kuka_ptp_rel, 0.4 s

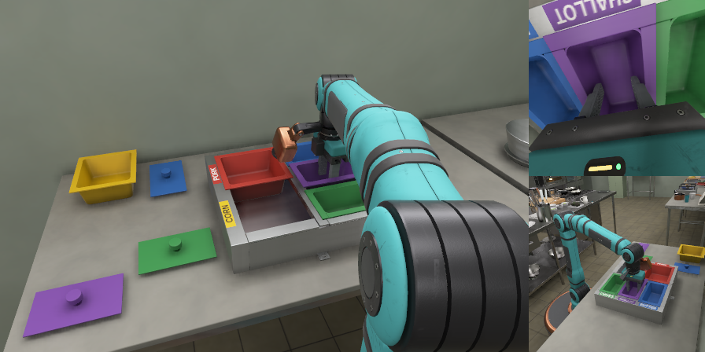R joints 19 -3 104 0 79 -108, 592 -187 74, 0 0 -100, -100 3 0, 49. Camera -59 189 585, 79 -25 -57, -31 -95 -1

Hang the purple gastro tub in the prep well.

PTP_REL {A1 0.02, A2 0.05, A3 0.49, A4 0.00, A5 -0.55, A6 -0.02}
GRIP(60.1)
